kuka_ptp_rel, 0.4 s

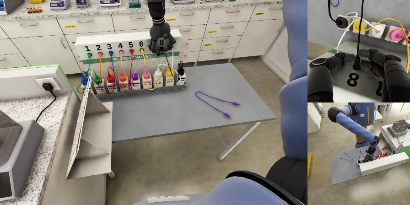R joints 119 26 -132 89 -70 17 54, 881 -274 1028, 7 -18 -98, -4 98 -19, 9, tips 0 -20 159, 15 8 161, -15 15 160. Torso joints 695. Base. Camera 132 -25 1506, 62 -16 -77, -25 -97 0

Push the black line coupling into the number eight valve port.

GRIP(0.5)
SET_thumb({thumb_x 0.0, thumb_y 18.3, thumb_z -9.5})
SET_index({index_x 0.0, index_y -9.5, index_z -7.7})
SET_middle({middle_x 0.0, middle_y -13.2, middle_z -7.7})
